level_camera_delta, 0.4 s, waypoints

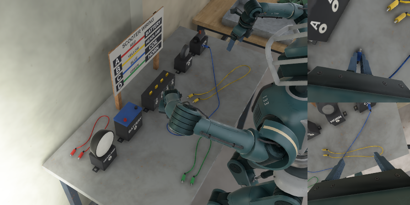R 384 913 1230, -16 98 15, 68 0 74, 88. L 83 1118 948, 7 95 30, 97 0 -23, 11. Base. Camera 1133, 0 73 68, 100 0 0

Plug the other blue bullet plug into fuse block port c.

R500500500500500500500 L500484501500508500489 B500500500
